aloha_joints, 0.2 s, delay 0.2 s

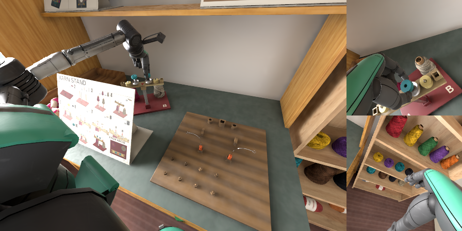R joints 50 92 6 118 98 -101 29, 352 -371 435, 0 0 -100, 100 0 0, 96, tips 15 -12 123, 21 106 124, 4 106 125, -13 107 122, -28 104 102. L joints 96 84 -84 94 61 -73 56, 517 538 217, 2 0 -100, -74 -68 -1, 11, tips 12 -29 124, 19 -65 126, 7 -45 70, -10 -42 61, -22 -41 56. Torso joints 270. Base. Head 37 38. Camera 111 52 510, 56 48 -68, 60 -79 -6
[1.679, 1.459, -1.470, 1.637, 1.056, -1.278, 0.974, 0.12, 0.012, -0.029, 0.124, 0.019, -0.065, 0.126, 0.007, -0.045, 0.070, -0.010, -0.042, 0.061, -0.022, -0.041, 0.056, 0.875, 1.598, 0.102, 2.052, 1.707, -1.765, 0.498, 1.00, 0.015, -0.012, 0.123, 0.021, 0.106, 0.124, 0.004, 0.106, 0.125, -0.013, 0.107, 0.122, -0.028, 0.104, 0.102, 0.270, 0.000, 0.000, 0.000, 0.653, 0.668]

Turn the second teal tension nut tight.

[1.679, 1.458, -1.470, 1.635, 1.057, -1.276, 0.973, 0.00, 0.008, -0.048, 0.121, 0.024, -0.048, 0.122, 0.007, -0.045, 0.070, -0.010, -0.042, 0.061, -0.021, -0.041, 0.055, 0.870, 1.607, 0.102, 2.052, 1.713, -1.756, 0.498, 1.00, 0.015, -0.012, 0.123, 0.021, 0.106, 0.124, 0.004, 0.106, 0.125, -0.013, 0.107, 0.122, -0.028, 0.104, 0.102, 0.270, 0.000, 0.000, 0.000, 0.653, 0.668]
